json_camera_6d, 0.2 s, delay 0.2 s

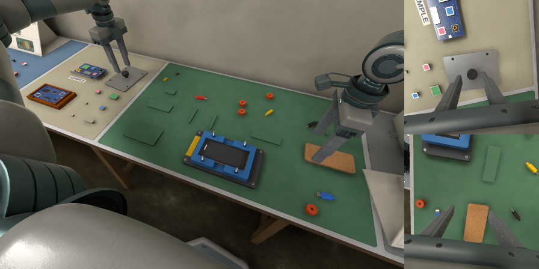R 323 27 525, -1 61 79, 36 -74 57, 86. L -337 -288 792, 0 61 79, 46 -70 54, 48. Base. Camera 513, 0 -61 -79
{"right": {"position": [0.323, 0.027, 0.525], "rotation": [-0.933, -0.289, 0.214, 0.359, -0.737, 0.572], "gripper": 0.086}, "left": {"position": [-0.337, -0.288, 0.792], "rotation": [-0.887, -0.366, 0.282, 0.462, -0.702, 0.541], "gripper": 0.048}, "base": [0.000, 0.000, 0.000]}

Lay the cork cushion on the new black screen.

{"right": {"position": [0.389, 0.043, 0.544], "rotation": [-0.936, -0.278, 0.216, 0.352, -0.741, 0.572], "gripper": 0.086}, "left": {"position": [-0.337, -0.288, 0.792], "rotation": [-0.887, -0.366, 0.282, 0.462, -0.702, 0.542], "gripper": 0.048}, "base": [0.000, 0.000, 0.000]}
